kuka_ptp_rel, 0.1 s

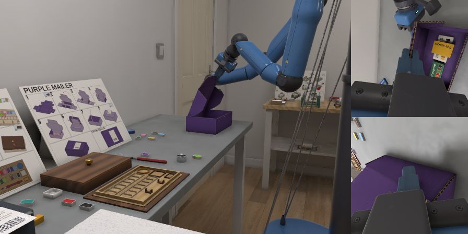R joints 1 30 46 46 -79 -8, 604 -69 63, 5 71 -71, -4 -71 -71, 0. L joints -31 4 122 0 -85 -69, 500 -37 257, 57 -34 -75, -78 5 -62, 4. Torso joints 762. Base. Camera 21 1516 361, 41 -89 -19, -91 -41 0

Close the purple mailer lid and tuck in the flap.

R: PTP_REL {A1 0.00, A2 -0.03, A3 0.15, A4 -0.16, A5 -0.13, A6 0.24}
L: PTP_REL {A1 -0.05, A2 -0.09, A3 0.07, A4 -0.08, A5 0.14, A6 0.03}
L: GRIP(0.0)
